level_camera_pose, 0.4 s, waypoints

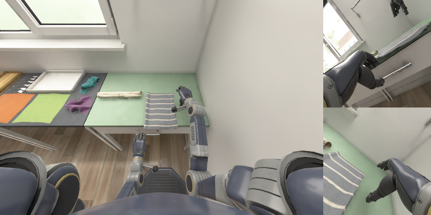R 122 566 488, -9 87 49, -15 -50 85, 96, tips 15 -12 123, 21 103 125, 4 106 126, -12 107 122, -28 104 102. L -118 720 248, 0 71 71, 0 71 -71, 44, tips 15 -16 124, 21 -76 125, 4 -75 125, -13 -77 122, -28 -78 109. Base. Head 0 54. Camera 1496, 0 81 58, 100 0 0
R531641372491587549485450585096t500500500i500500500m500500500r500500500l500500500 L471680312500571571500571429044t500500500i500500500m500500500r500500500l500500500 B500500500 E500500

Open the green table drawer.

Ri500502499 L470689316500568573500573432036t500496500i500504500m500503500r500504500l500504500
